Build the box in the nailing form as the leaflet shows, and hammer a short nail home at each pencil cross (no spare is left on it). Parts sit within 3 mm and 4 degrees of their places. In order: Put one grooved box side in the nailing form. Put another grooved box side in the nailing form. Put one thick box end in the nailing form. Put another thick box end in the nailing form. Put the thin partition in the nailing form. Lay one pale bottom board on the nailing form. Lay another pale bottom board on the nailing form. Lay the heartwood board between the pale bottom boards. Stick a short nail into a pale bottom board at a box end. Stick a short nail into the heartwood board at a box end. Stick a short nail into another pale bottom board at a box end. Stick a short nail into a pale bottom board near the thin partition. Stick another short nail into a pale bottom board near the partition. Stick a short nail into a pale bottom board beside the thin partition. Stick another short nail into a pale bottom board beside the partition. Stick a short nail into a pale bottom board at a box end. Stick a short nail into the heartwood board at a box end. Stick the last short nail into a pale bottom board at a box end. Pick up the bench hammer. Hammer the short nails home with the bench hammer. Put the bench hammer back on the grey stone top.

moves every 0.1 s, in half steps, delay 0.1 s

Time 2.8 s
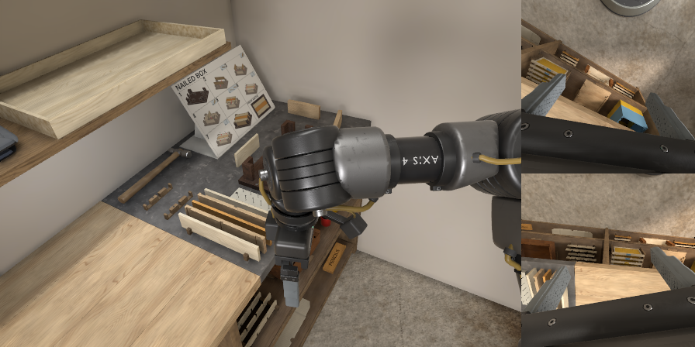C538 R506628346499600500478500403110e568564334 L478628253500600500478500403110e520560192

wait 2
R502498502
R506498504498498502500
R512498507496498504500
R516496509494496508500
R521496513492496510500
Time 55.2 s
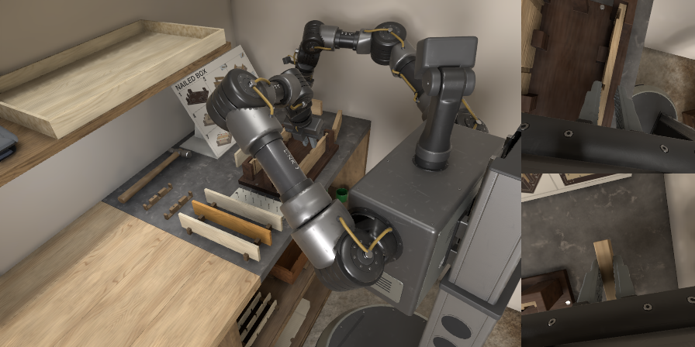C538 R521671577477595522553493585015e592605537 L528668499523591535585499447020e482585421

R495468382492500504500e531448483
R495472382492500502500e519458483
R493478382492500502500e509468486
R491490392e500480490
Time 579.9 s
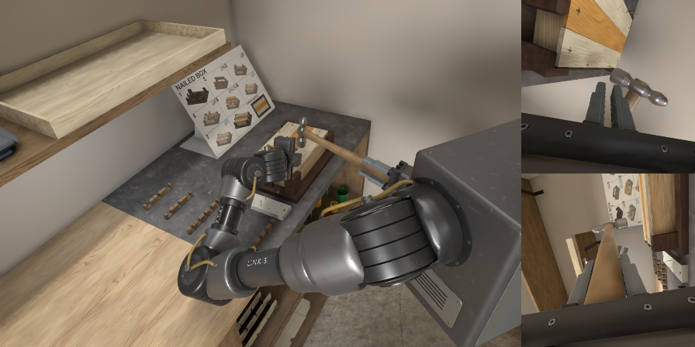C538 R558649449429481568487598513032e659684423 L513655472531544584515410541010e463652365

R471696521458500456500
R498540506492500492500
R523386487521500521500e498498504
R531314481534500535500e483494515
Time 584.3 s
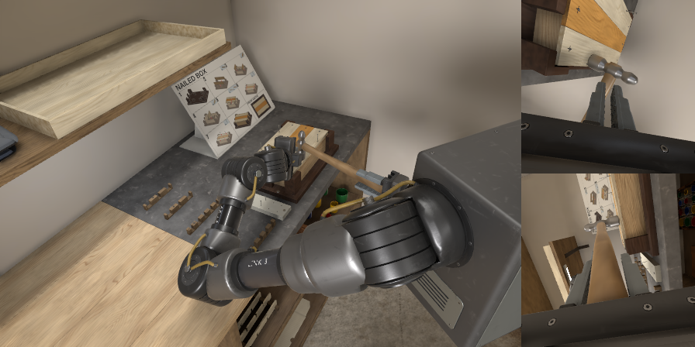C538 R555667450428498569498600501036e661685420 L513655471531544584515410541010e463652365

R533314481534500537500e481492515
R523366483527500529500e487494517
R512438493515500515500
hold
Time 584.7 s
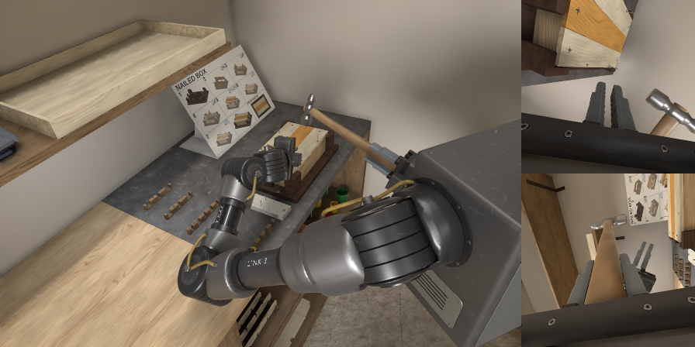C538 R560639447431472566480596519032e659684421 L513655471531544584515410541010e463652365

hold
hold
R501496518502498502500 L503488516506502498536
R500498544500494498500 L506476536514504493500
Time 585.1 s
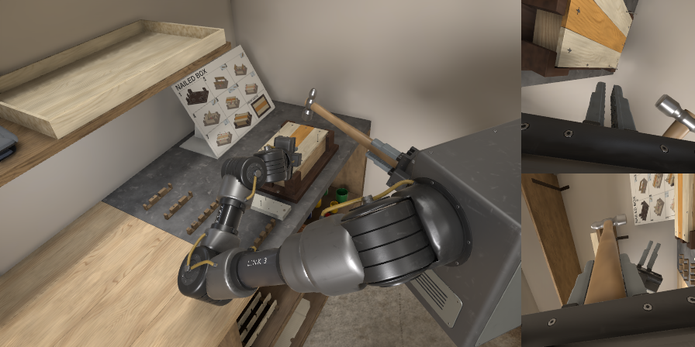C538 R560638447431472566479596519032e658684422 L513655472531544584515410541010e463652365

R501500578500490496500 L509460564522508489500
R502502598498488494500 L510454582525512487500
R505502610498486494500e571400617 L512452594529512487500
R505502612496486492500e573386611 L514460597531512487500
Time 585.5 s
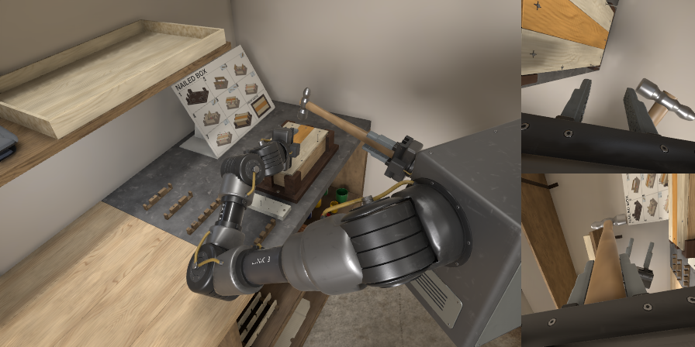C538 R560638459425479562484598514032e666675437 L514648482538532587511405529046e467654370

R505502612498486492500 L516472597533512485500
R505502612496486492500 L518482597531512485500
R505502614496486492500 L516490581526508489500
R505502610496486492500 L513492560520506493500
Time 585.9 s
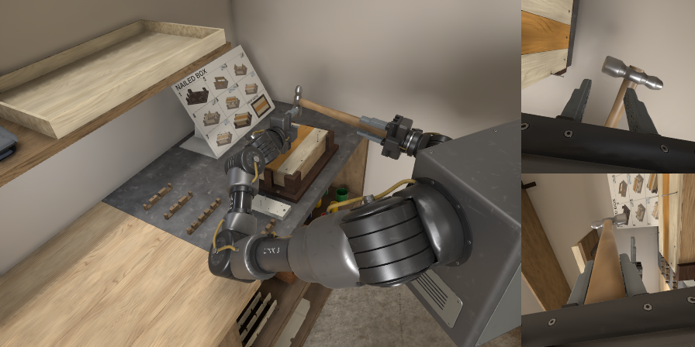C538 R560640480417489555492599507032e680652456 L517643501547509588504400509046e476657382

R506498592498488496500 L507496532
R505498566498492498500e509458518
R504496536e500480510
L500498496500500498500
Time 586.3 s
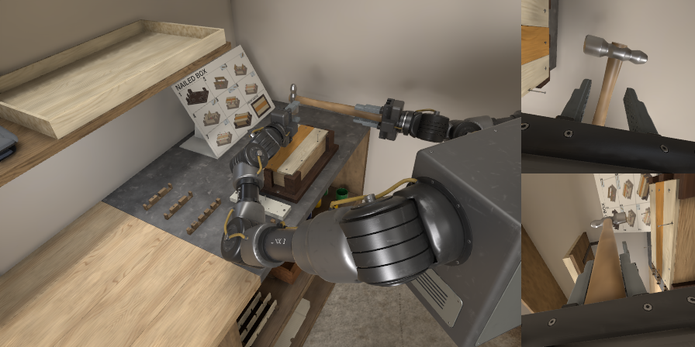C538 R561641498412498547498600501032e685637463 L519642510550500587501400500046e481656388

hold
hold
hold
L509500512
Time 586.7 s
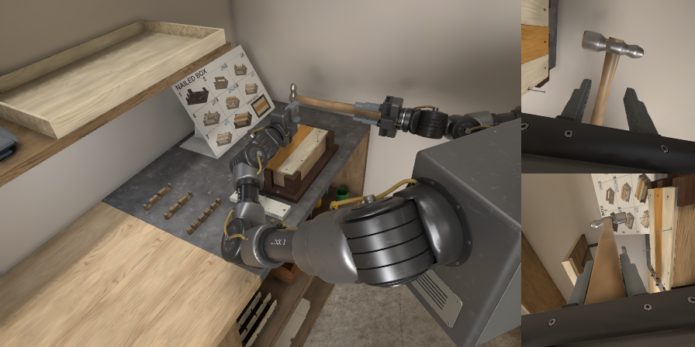C538 R561641501412499547499600501032e686635464 L518642509550500587500400500046e481656388

L517498527500502500500
L530498547
L537496558500504500500
L539498560
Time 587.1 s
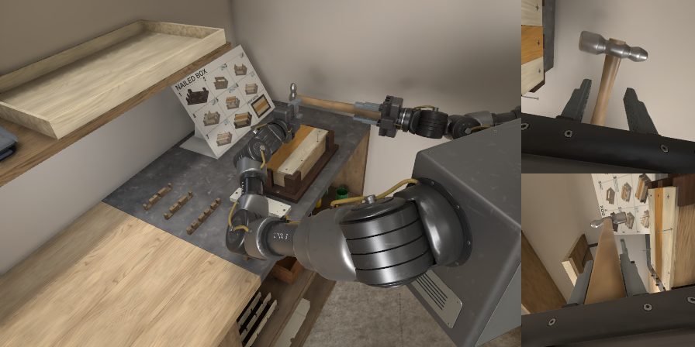C538 R561641501412499547499600501032e686635464 L522642516551500586500400500046e484654393

L532496553
L526500537
L517498527
L509498514
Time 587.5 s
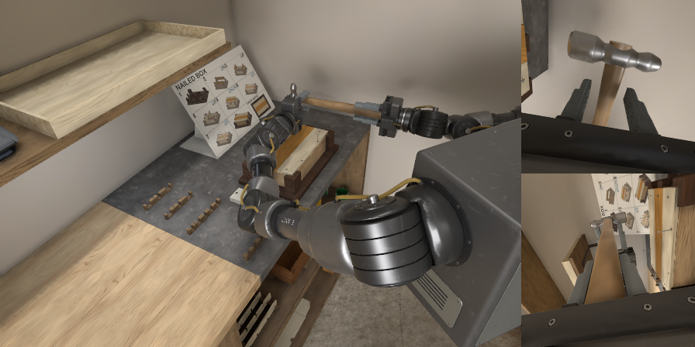C538 R561641501412499547499600501032e686635464 L528642525552500585500400500046e491649402

L504498506
hold
hold
hold
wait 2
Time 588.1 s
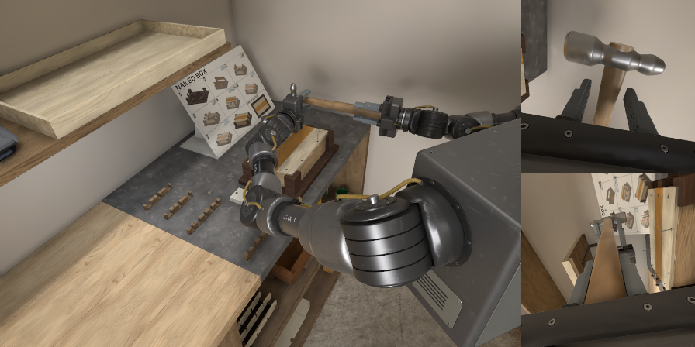C538 R561641501412499547499600501032e685635464 L529642527552500585500400500046e492647404

L498500496
hold
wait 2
L502498500500500500460
L502498500500500500460
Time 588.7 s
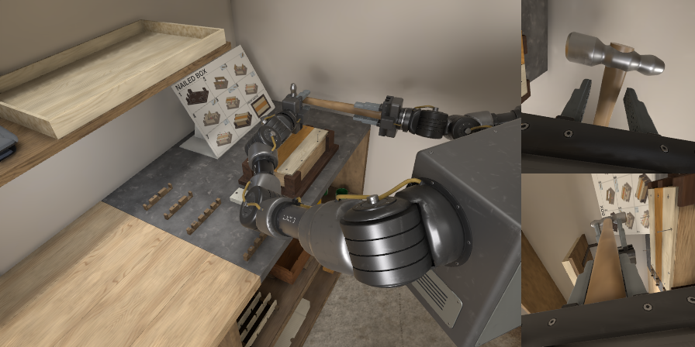C538 R561641501412499547499600501032e686635464 L529642526552500585500400500046e492648404

L502498498500500500460
L500500498500500500473
hold
hold
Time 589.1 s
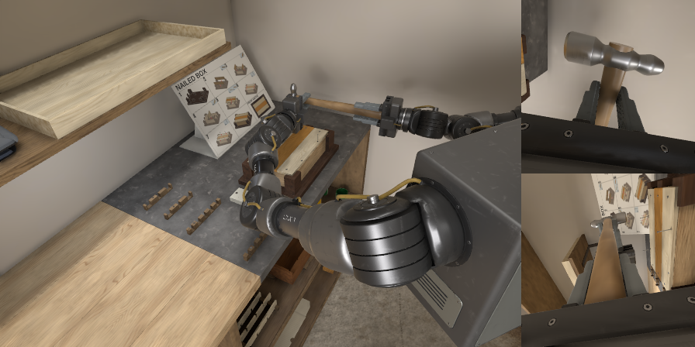C538 R561641501412499547499600501032e686635464 L529642527552500585499400500024e492648404

hold
hold
R500498498500500500500
hold
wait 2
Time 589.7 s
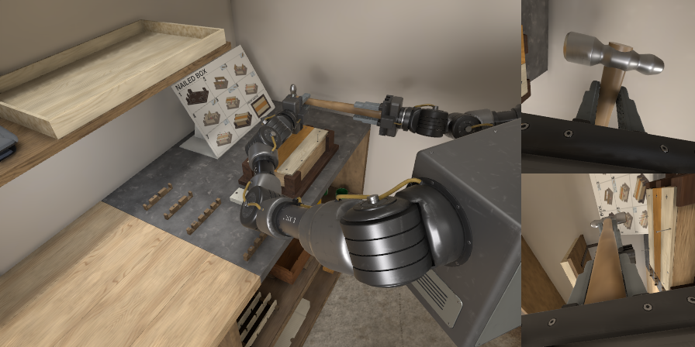C538 R561641501412501547501600500032e686634465 L529642527552500585499400501024e492648404

hold
hold
R500498498500500500500
hold
hold
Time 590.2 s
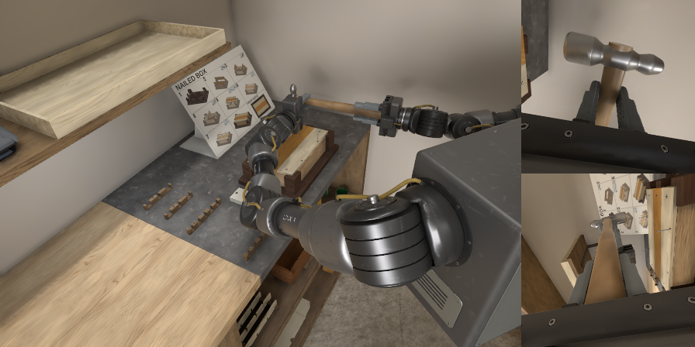C538 R561641500412500547500600500032e686635464 L529642527552500585499400501024e492648404

L502496498502500500500
R502500498500500500512
hold
hold
L500496500
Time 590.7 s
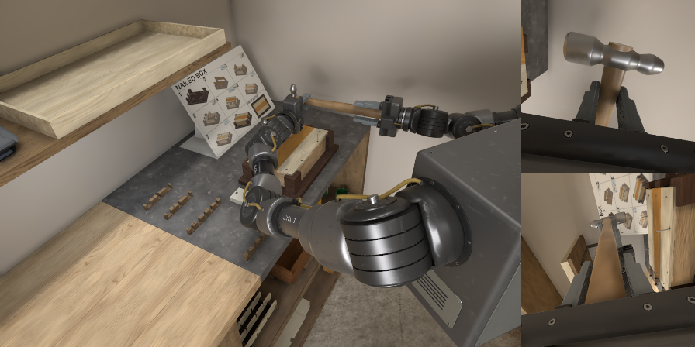C538 R561641500412501547501600500044e686634465 L529642526552500585499400500024e492648404

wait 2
L500496498
R502498498502500504500
R504496496506500508500
R506496500506502508500
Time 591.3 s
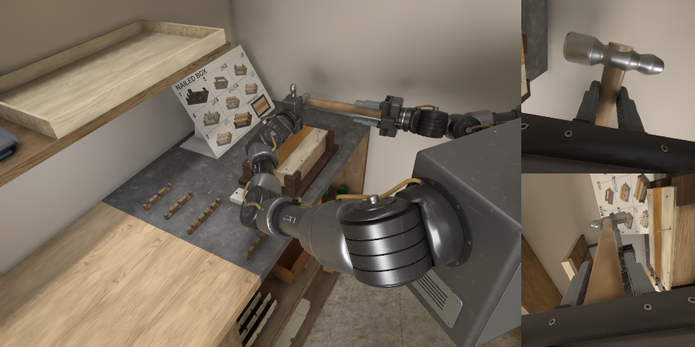C538 R561641500412499547499600500044e686635464 L529642527552500585499400500024e492648404

R506496506504504504500
R506498510500506500500
R507498512500508500500
R502498510
